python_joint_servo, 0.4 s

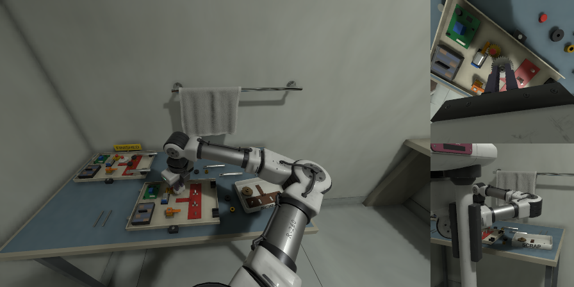R joints 50 95 -79 124 95 -86 27, 650 119 54, 14 14 -98, 75 -66 1, 14. Torso joints 481. Base. Camera 258 -5 519, 83 -5 -56, -6 -100 0
arm.servo_j([0.868, 1.661, -1.379, 2.171, 1.654, -1.502, 0.472])
arm.gripper.move(0.014)
torso.move(0.481)
base.move(0.000, 0.000, 0.000)

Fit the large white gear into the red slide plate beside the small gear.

arm.servo_j([0.869, 1.640, -1.410, 2.181, 1.620, -1.488, 0.475])
arm.gripper.move(0.000)
